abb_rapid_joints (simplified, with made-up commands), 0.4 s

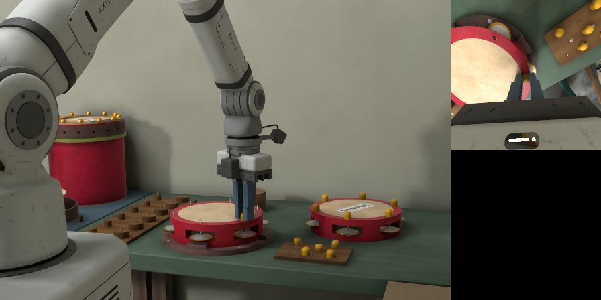R joints 16 47 95 0 37 19, 615 -160 71, 1 0 -100, -58 -81 -1, 14. Torso joints 511. Base. Camera -573 -436 397, 95 25 -16, 25 -97 -2
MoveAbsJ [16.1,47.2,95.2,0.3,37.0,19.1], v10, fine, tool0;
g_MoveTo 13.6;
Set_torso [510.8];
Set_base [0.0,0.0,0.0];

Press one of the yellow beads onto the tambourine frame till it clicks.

MoveAbsJ [16.1,47.3,95.2,0.3,37.0,19.1], v10, fine, tool0;
g_MoveTo 25.6;
Set_base [-0.2,0.0,0.0];
